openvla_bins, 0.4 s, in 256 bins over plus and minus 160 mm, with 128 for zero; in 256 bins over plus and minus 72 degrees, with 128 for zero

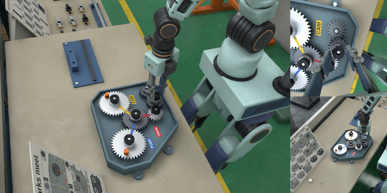R 39 -16 980, -7 65 76, 71 -50 49, 40. Base. Camera 828, 7 -65 -75

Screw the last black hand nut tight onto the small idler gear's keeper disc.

128 128 128 128 128 128 34 128 128 128
